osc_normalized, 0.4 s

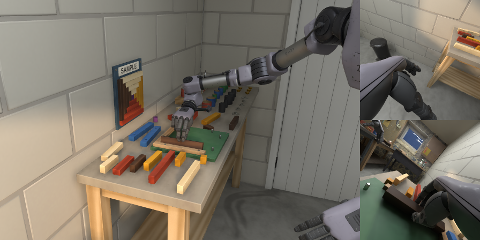R 399 -533 889, 27 38 -88, 50 73 47, 20, tips 15 28 125, 22 63 125, 5 63 126, -12 42 56, -28 39 51. L 236 68 930, -19 -63 -75, -96 -5 28, 96, tips 15 12 123, 26 -105 124, 5 -106 125, -16 -106 122, -40 -102 103. Base. Camera 708 512 1387, -25 -90 -36, -96 26 2

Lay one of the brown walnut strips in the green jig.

[0.023, 0.039, 0.012, 0.040, -0.026, 0.001, 0.38, -0.001, -0.037, 0.000, 0.004, 0.037, 0.001, 0.000, 0.038, 0.002, 0.000, -0.002, 0.013, 0.000, -0.002, 0.013, 0.000, 0.000, 0.000, 0.000, 0.000, 0.000, -1.00, 0.000, 0.000, 0.000, 0.000, 0.000, 0.000, 0.000, 0.000, 0.000, 0.000, 0.000, 0.000, 0.000, 0.000, 0.000, 0.000, 0.000, 0.000]
